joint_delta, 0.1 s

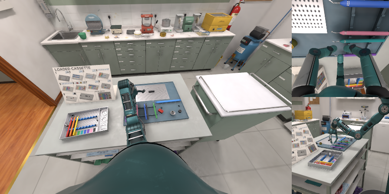R joints -18 34 92 -18 -96 -147, 559 134 62, -7 9 -99, -93 35 10, 21, tips 0 -19 153, 16 9 152, -16 9 152. Torso joints 664. Base. Camera 106 3 693, 63 2 -78, 3 -100 0

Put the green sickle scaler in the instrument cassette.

R569467562517497434500t500500500i500500500m501500499
